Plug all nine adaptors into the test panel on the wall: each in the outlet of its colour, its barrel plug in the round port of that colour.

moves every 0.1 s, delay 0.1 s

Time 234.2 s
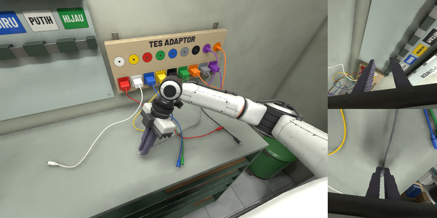C543 R479617317464590476555500416010e575571314 L377564292513512598444419517040e395580160 E478543

R503450516495516498500
R504456523493523497500
R505463526492527497500
R506468528493528496500
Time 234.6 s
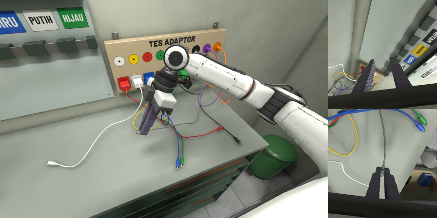C543 R481596325461590480530491405010e575562318 L377564292513512598444419517040e395580160 E478543

R507471529493529495500
R508474529493529495500
R510477530494528494500
R511477531495529493500
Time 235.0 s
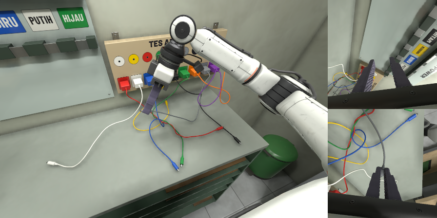C543 R484583338460591487486480403010e574555321 L377564292513512598444419517040e395580160 E478543

R513477531496529493500
R517478531497529493500
R522479533499528492500
R526480534501527492500e500476502
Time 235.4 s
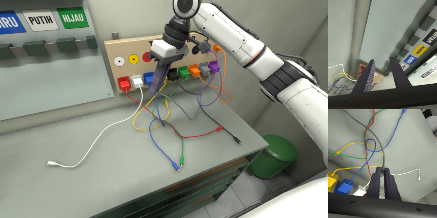C543 R491573352467594498443479420010e572546323 L377564292513512598444419517040e395580160 E478543

R532480536504526492500
R538480538507524493500e512477497
R544481538511520496500e523481494
R547482539513517498500e529488491
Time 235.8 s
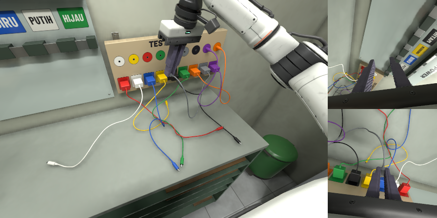C543 R505565368480597516416491446010e574536323 L377564292513512598444419517040e395580160 E478543

R547484541513513500500
R541486543512510501500
R526494542509507501500
R511501539506504500500
